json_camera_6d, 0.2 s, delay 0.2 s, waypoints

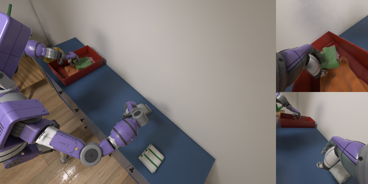R -89 125 932, -46 40 79, 1 -89 46, 17, tips 15 24 124, 15 70 126, 6 43 74, -10 40 66. L -540 -250 1172, -4 42 91, -69 65 -33, 30, tips 15 -24 124, 24 -69 125, 6 -69 125, -10 -41 66. Base. Camera 1000, 16 -53 -83
{"right": {"position": [-0.089, 0.125, 0.932], "rotation": [-0.889, -0.217, -0.403, 0.009, -0.888, 0.459], "gripper": 0.017, "thumb": [0.015, 0.024, 0.124], "index": [0.015, 0.070, 0.126], "middle": [0.006, 0.043, 0.074], "ring": [-0.010, 0.040, 0.066]}, "left": {"position": [-0.540, -0.250, 1.172], "rotation": [0.726, 0.637, -0.261, -0.687, 0.648, -0.330], "gripper": 0.030, "thumb": [0.015, -0.024, 0.124], "index": [0.024, -0.069, 0.125], "middle": [0.006, -0.069, 0.125], "ring": [-0.010, -0.041, 0.066]}, "base": [0.000, 0.000, 0.000]}

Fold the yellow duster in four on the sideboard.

{"right": {"position": [-0.089, 0.126, 0.931], "rotation": [-0.892, -0.226, -0.392, 0.018, -0.883, 0.469], "gripper": 0.017, "thumb": [0.015, 0.024, 0.124], "index": [0.015, 0.070, 0.125], "middle": [0.006, 0.043, 0.074], "ring": [-0.010, 0.041, 0.066]}, "left": {"position": [-0.544, -0.252, 1.161], "rotation": [0.727, 0.633, -0.267, -0.685, 0.641, -0.345], "gripper": 0.031, "thumb": [0.015, -0.024, 0.124], "index": [0.024, -0.069, 0.125], "middle": [0.006, -0.069, 0.125], "ring": [-0.010, -0.041, 0.066]}, "base": [0.000, 0.000, 0.000]}
